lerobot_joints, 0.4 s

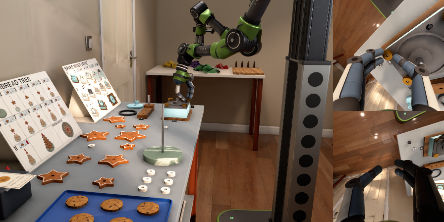R joints 25 -4 132 -45 -112 -121, 346 -427 1163, 3 -4 -100, 29 96 -3, 27, tips 0 -23 145, 12 21 146, -12 21 146. L joints -48 22 63 -22 -84 -90, 422 -165 940, -24 -19 -95, 74 60 -31, 19, tips 0 18 145, 12 -18 147, -12 -18 147. Torso joints 836. Base. Camera 445 1555 1302, 4 -97 -25, -100 -5 1
{"right_j1.pos": 24.7, "right_j2.pos": -3.5, "right_j3.pos": 132.0, "right_j4.pos": -44.8, "right_j5.pos": -111.6, "right_j6.pos": -120.6, "right_grip.pos": 21, "right_thumb_x.pos": 0.0, "right_thumb_y.pos": -22.7, "right_thumb_z.pos": 145.3, "right_index_x.pos": 11.5, "right_index_y.pos": 21.0, "right_index_z.pos": 146.3, "right_middle_x.pos": -11.5, "right_middle_y.pos": 21.0, "right_middle_z.pos": 146.5, "left_j1.pos": -48.4, "left_j2.pos": 21.9, "left_j3.pos": 62.7, "left_j4.pos": -22.3, "left_j5.pos": -83.6, "left_j6.pos": -90.4, "left_grip.pos": 15, "left_thumb_x.pos": 0.0, "left_thumb_y.pos": 17.8, "left_thumb_z.pos": 145.1, "left_index_x.pos": 11.5, "left_index_y.pos": -18.3, "left_index_z.pos": 146.7, "left_middle_x.pos": -11.5, "left_middle_y.pos": -18.0, "left_middle_z.pos": 146.7, "t1.pos": 836.2, "forward.pos": 0.0, "left.pos": 0.0, "turn_left.pos": 0.0}

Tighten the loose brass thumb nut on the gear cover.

{"right_j1.pos": 24.9, "right_j2.pos": -3.7, "right_j3.pos": 132.3, "right_j4.pos": -44.7, "right_j5.pos": -111.6, "right_j6.pos": -120.8, "right_grip.pos": 21, "right_thumb_x.pos": 0.0, "right_thumb_y.pos": -22.9, "right_thumb_z.pos": 145.4, "right_index_x.pos": 11.5, "right_index_y.pos": 21.1, "right_index_z.pos": 146.2, "right_middle_x.pos": -11.5, "right_middle_y.pos": 20.6, "right_middle_z.pos": 146.2, "left_j1.pos": -49.0, "left_j2.pos": 21.0, "left_j3.pos": 63.9, "left_j4.pos": -11.6, "left_j5.pos": -104.3, "left_j6.pos": -31.6, "left_grip.pos": 16, "left_thumb_x.pos": 0.0, "left_thumb_y.pos": 19.8, "left_thumb_z.pos": 145.9, "left_index_x.pos": 11.5, "left_index_y.pos": -18.2, "left_index_z.pos": 147.0, "left_middle_x.pos": -11.5, "left_middle_y.pos": -17.9, "left_middle_z.pos": 147.0, "t1.pos": 836.1, "forward.pos": 0.0, "left.pos": 0.0, "turn_left.pos": 0.0}
